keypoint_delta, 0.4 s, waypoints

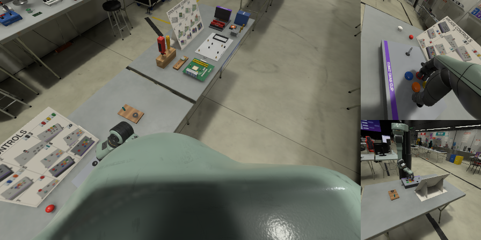R -347 728 159, 0 100 0, -98 0 -21, 50, tips 19 22 149, 31 90 150, 8 91 150, -13 51 73. Base. Camera 1616, 0 89 46, 100 0 0

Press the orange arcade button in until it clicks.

R481493500473508494465488492t500499500i500501500m500501500r500497506 B500500500
